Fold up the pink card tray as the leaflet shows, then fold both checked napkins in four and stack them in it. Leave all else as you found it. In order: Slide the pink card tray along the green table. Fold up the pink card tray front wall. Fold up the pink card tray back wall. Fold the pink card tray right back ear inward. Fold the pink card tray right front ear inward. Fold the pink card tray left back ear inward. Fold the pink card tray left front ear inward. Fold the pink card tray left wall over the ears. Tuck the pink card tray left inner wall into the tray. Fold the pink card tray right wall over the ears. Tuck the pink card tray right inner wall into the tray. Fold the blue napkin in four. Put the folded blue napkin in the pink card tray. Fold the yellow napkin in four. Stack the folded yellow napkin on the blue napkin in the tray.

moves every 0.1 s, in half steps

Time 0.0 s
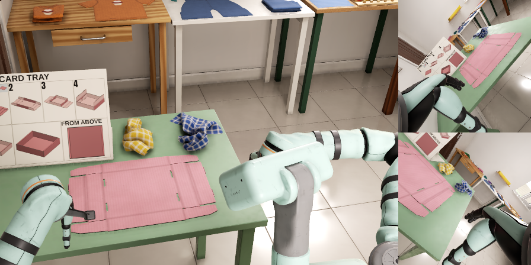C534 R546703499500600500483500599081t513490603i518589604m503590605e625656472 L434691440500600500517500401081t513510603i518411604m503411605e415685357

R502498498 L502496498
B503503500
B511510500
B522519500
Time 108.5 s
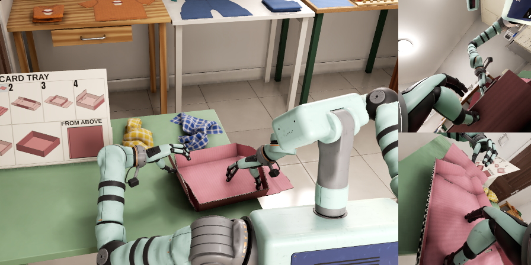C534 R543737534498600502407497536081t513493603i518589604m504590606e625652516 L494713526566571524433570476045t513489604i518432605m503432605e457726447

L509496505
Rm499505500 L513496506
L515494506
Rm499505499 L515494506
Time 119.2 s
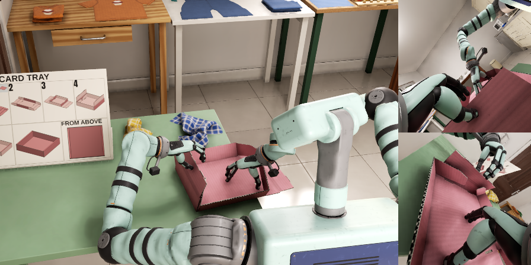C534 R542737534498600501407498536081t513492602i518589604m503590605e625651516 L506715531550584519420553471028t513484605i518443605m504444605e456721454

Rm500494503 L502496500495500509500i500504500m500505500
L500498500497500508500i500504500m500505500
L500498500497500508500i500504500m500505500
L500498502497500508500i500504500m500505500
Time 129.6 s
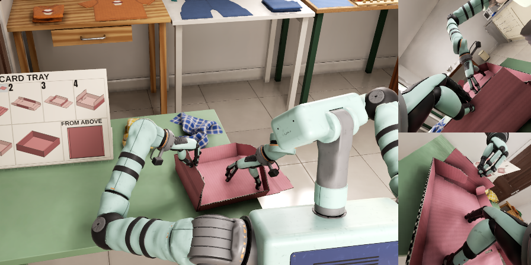C534 R543737534498600501407497536081t514492602i518589604m504590605e625651516 L504715530530595511411532468000t513474604i517462604m504463605e453712457

Rm500495503 L506500501494500517500
L506502501493500519500
Rt500501500 L506502503493500519500t504468484i498518489m502515488
L506504503493500521500
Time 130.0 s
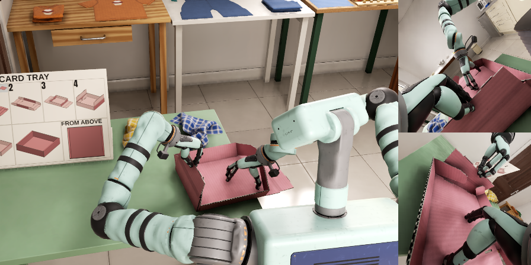C534 R543737534497600502407497536081t514493602i518589604m504590606e625652516 L505715530515599506407516467000t513474604i517463603m504463604e452707461

Rt499501500m499495502 L508504503493500521500
L508506503493500519500
L508506503493500519500
L508508503493498519500i498516491m502514490
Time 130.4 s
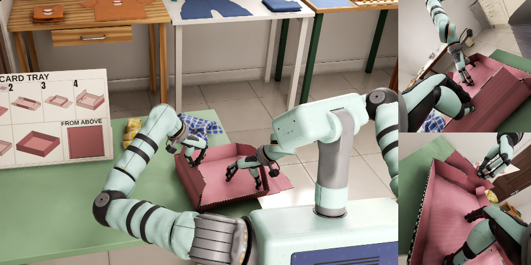C534 R543737534497600502407497536081t514493602i518589604m503590606e625652516 L506716531499600500406500466000t512474604i517464603m504464604e453701465

L508510503492498517500
Rm499495501 L506510503492500517500
L506510503494500517500
L506512503494500515500
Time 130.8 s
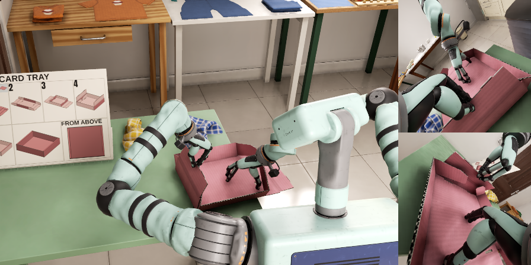C534 R543737534498600501407497536081t513493602i518589604m503590605e625652516 L507717531486599496407485466000t512474604i517464603m504464604e455696470

L506514503494500515500
R504518497m500495502 L506514503494500515500
L506514501494500513500
Rm500494502 L504516501496500513500
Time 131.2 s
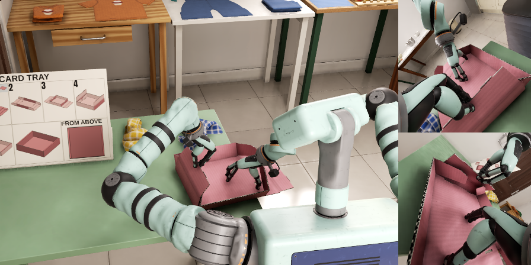C534 R543737534498600501407497536081t513493602i518589604m503590605e625652516 L508718532475596491409473467000t512474604i517464603m504464604e458693474

Rm500494502 L502516502496500513500
L502516502496500513500
L502516502495500511500
L500514500
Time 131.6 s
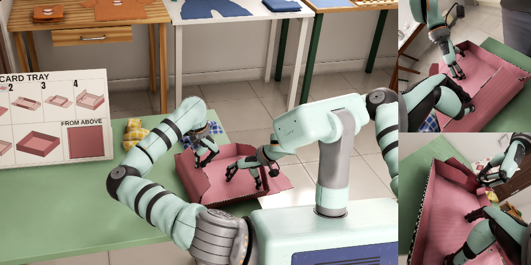C534 R543737534498600501407497536081t513493602i518589604m503591605e625652516 L509719532466593489412464468000t512474604i517464603m504464604e460691477

hold
Rm500493502
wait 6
Rm500492503
hold
hold
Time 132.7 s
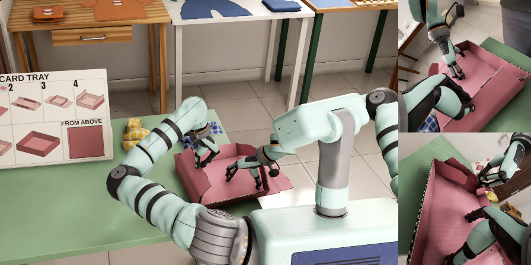C534 R543737534498600502407497536081t514493602i518589604m503590605e625652516 L509719532466593489412464468000t512474604i517464603m504464604e460691477

R503520495
Rm500492502
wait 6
Rt500501500m501492501
hold
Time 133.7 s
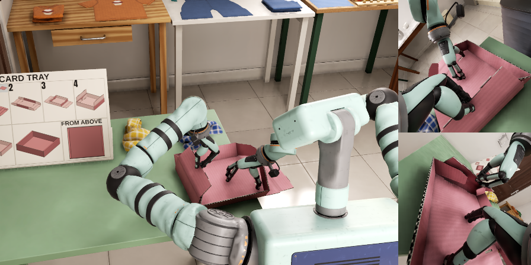C534 R543737534498600501407497536081t513493602i518589604m503590605e625652516 L509719532466593489412464468000t512474604i517464603m504464604e460691477

hold
Rm501491502 Lt505467483
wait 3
Rm501490503
hold
hold
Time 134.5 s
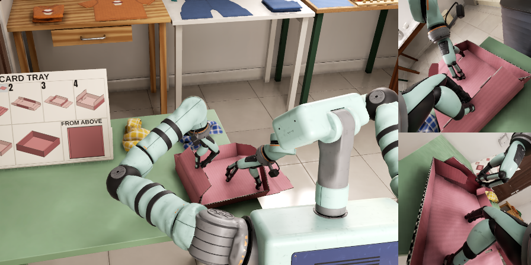C534 R543737534498600502407497536081t513493602i518589604m504590605e625652516 L509719532466593489412464468000t512474604i517463604m504464604e460691477

hold
Rt500501501
hold
hold
Rm500490502
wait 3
R504520497
Rt501501500
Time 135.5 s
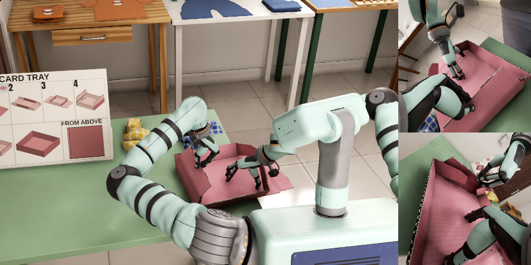C534 R543737534498600501407497536081t513493603i518589604m503590605e625651516 L509719532466593489412464468000t512474604i517463604m504464604e460691477

hold
hold
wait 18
Rm501490503 L496512499497498506500
L496512499494498513500
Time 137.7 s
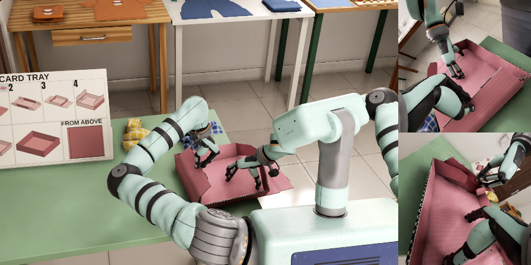C534 R543737534498600502407497536081t514493602i518589604m504590605e625652516 L509720532462592487414460468000t512473604i517463603m504464604e461690478

L496512499492500515500
Rt500501500 L496512499492500517500e514500516
L496512499494500517500e514500514
L496510499494500515500
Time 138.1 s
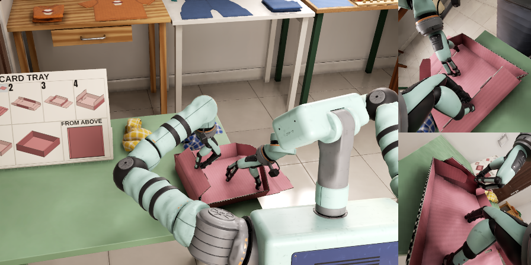C534 R543737534497600502407497536081t514493602i518589604m504590606e625652516 L509720532450585483420448471000t513473604i517464603m504464604e464687482

Rm500490502 L494510497492500515500
Rt499501500m499490502 L494510497492500517500
L496510499494500517500
L496508499494500515500
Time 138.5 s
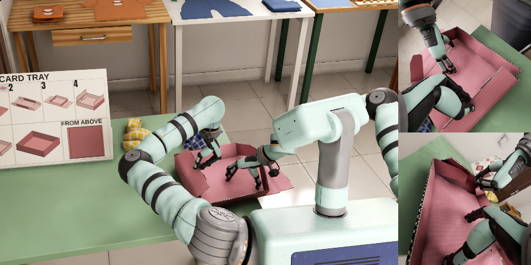C534 R543737534497600502407497536081t514492602i518589604m504589606e625652516 L508721531440577479427436474000t513474604i517464603m504464604e467684485

Rm499490501 L496508499494498515500t506467483i498514491m502513491
L496508499494500515500
L496506499495500511500
Li498513493m502512492
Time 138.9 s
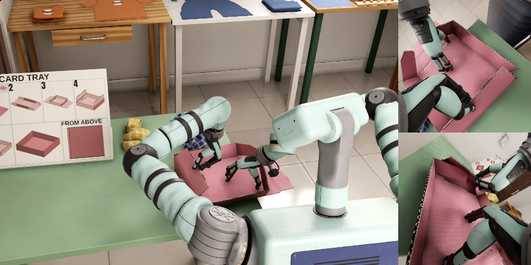C534 R542737534498600501407497536081t513492602i518589604m503589605e625652516 L507721531433570476434429476000t513474604i517464603m504464603e470681487

hold
hold
Rm500491503
hold
hold
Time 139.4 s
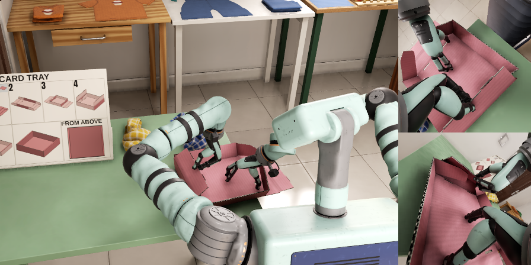C534 R543737534498600502407497536081t513492602i518589604m503590605e625652516 L507721531433570476434429476000t513474604i517464603m504464604e470681487

hold
hold
hold
hold
hold
hold
hold
Rm500491502
hold
hold
Lt504466482m502511492
hold
hold
Rt499502500
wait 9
Rt499502501
hold
hold
Rm500492502 Li498512493m502511493
Rt499502500
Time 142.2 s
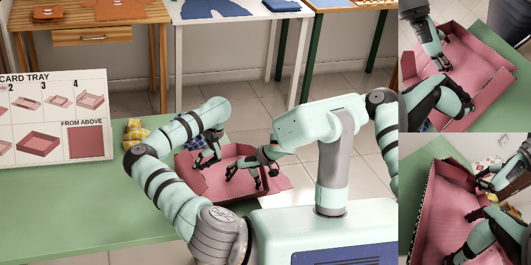C534 R543737534498600501407497536081t513492602i518589604m503589605e625652516 L507721531433570476434429476000t513474604i517464603m504464604e470681487

hold
hold
hold
Rm500492503
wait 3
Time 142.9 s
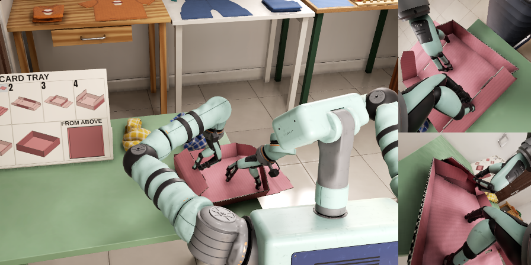C534 R543737534497600502407497536081t514493602i518589604m504590606e625652516 L507721531433570476434429476000t513474604i517464603m503464604e470681487

hold
hold
Rm500492502
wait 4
Rm499492501
hold
hold
hold
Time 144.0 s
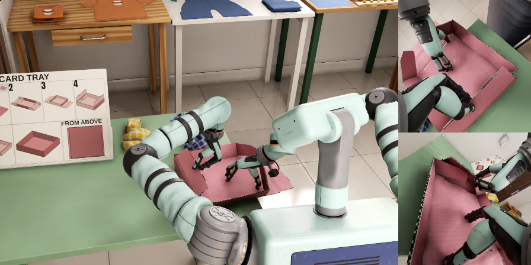C534 R543737534498600501407498536081t513492602i518589604m503590605e625652516 L507721531433570476434429476000t513474604i517464603m503464604e470681487

hold
hold
Lm502510493
Rm500492503
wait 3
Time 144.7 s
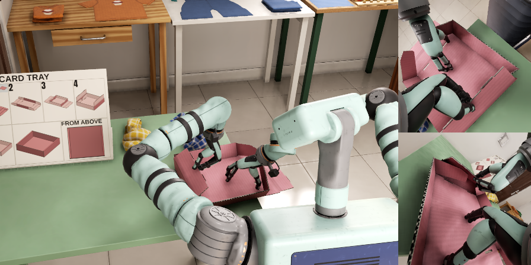C534 R543737534498600502407497536081t513493602i518589604m503590605e625652516 L507721531433570476434429476000t513474604i517464603m503464603e470681487

hold
hold
hold
hold
Rm500491502
hold
hold
hold
hold
hold
Lt505466481i498511493m502510494
hold
hold
hold
Rm500492502
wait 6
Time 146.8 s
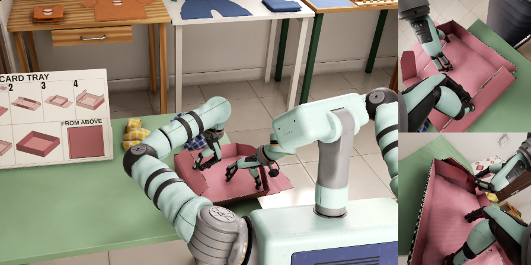C534 R543737534498600502407497536081t513492602i518589604m503590605e625652516 L507721531433570476434429476000t513473603i518464603m503464604e470681487

hold
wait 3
L502508500499500504500
L504514501497500508500
L506516503495498509500
